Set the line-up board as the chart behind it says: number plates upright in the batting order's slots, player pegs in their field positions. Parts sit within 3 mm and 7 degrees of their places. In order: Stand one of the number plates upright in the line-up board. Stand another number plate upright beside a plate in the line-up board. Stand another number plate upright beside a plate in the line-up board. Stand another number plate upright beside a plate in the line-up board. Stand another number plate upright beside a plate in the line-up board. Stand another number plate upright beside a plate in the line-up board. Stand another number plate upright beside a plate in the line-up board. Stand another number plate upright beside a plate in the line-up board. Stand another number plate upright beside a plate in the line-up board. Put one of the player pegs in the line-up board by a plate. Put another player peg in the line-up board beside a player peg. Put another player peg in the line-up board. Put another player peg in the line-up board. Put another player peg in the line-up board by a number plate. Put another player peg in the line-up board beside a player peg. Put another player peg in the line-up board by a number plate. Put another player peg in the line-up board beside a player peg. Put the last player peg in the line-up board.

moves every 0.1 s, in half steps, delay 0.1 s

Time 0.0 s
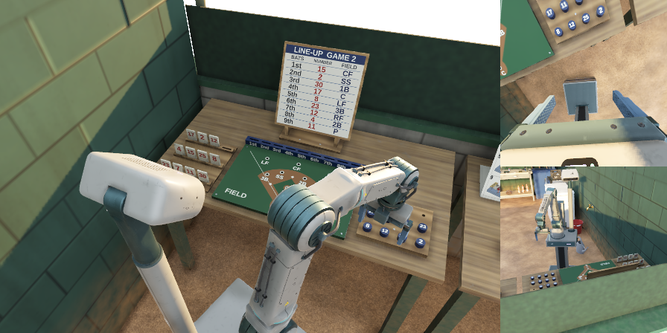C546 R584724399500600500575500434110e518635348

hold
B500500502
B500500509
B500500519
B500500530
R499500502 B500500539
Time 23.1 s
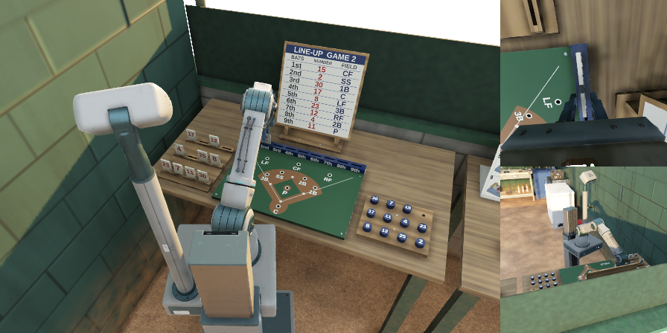C546 R505778568501600500540499592026e498675491

R453444463
R426472442
R411494435
R411506432
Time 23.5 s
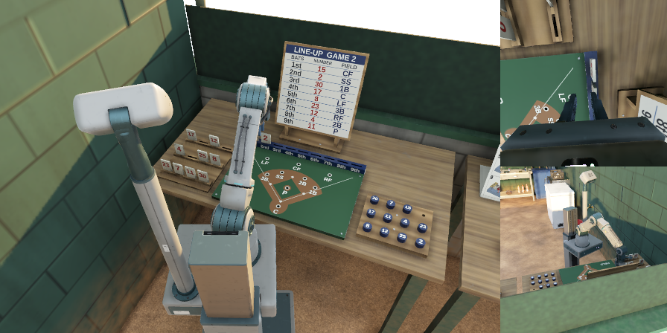C546 R499767564501600500540499592026e494665484

R411510432
R411510432
R411510432
R411510432
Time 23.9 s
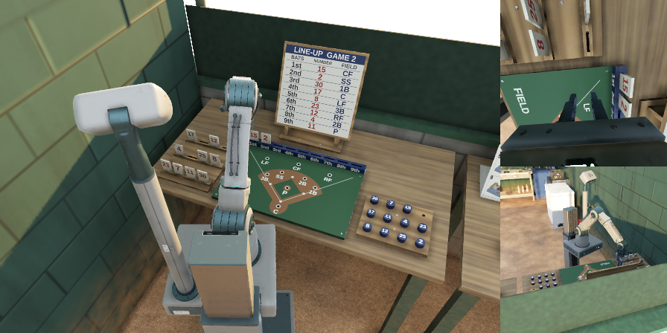C546 R482768550501600501540499592026e485656477

R411508432
R411508432
R411510432
R412510433
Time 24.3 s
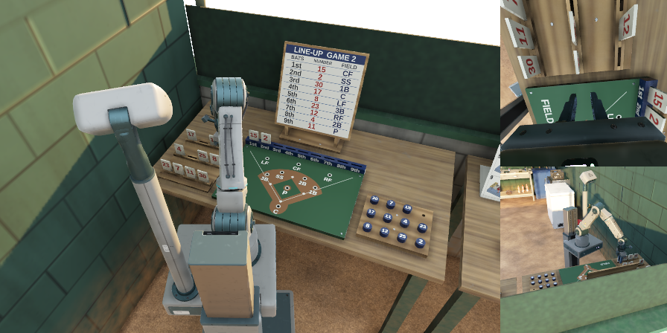C546 R461770535501600501540499592026e477651471

R414508434
R421510439
R433512449
R451512462499500502500
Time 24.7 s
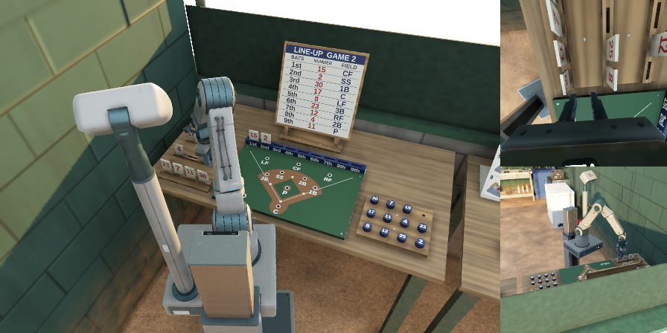C546 R444772522501600501540499592026e469648467

R470512477
R486510488
hold
R500502500
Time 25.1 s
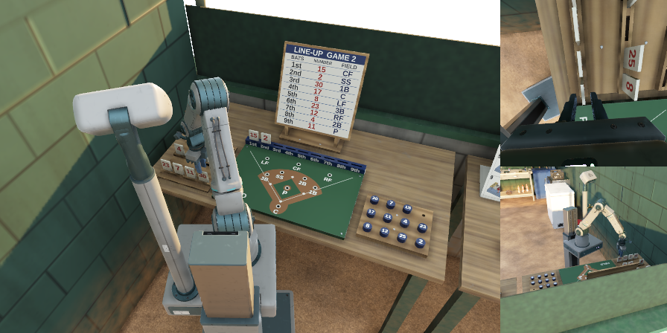C546 R437774516501600500540499592026e465648466

hold
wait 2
R500510500
R498524499500500500497
R498540499
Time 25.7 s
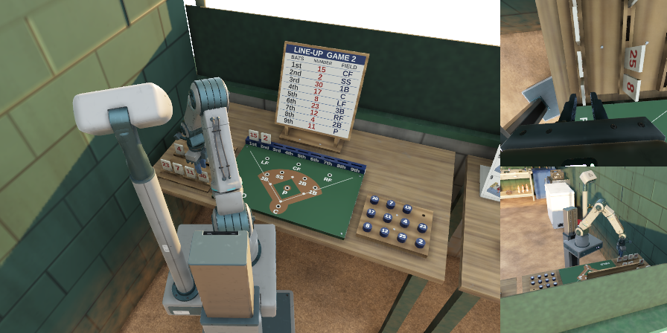C546 R437775516500600500540500592026e465648467

R498548499
R500542500
R500528500
R500512500
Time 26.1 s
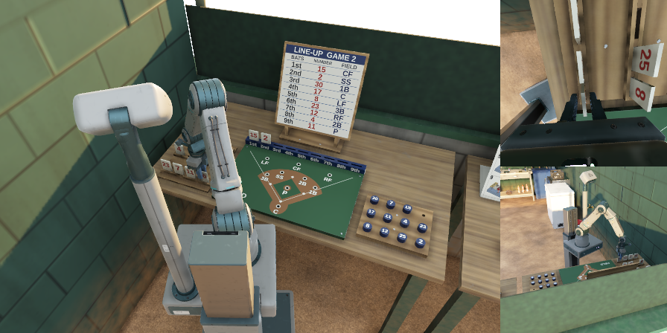C546 R436782516501600500540500592023e462653472

hold
hold
R500500500500500500477
hold
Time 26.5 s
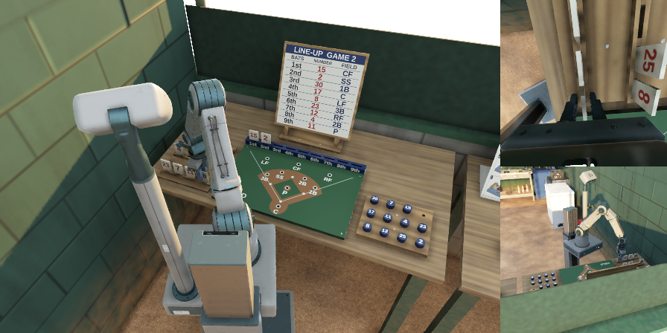C546 R436785516501600500540500592023e462653473

hold
hold
R500498500
R500486500
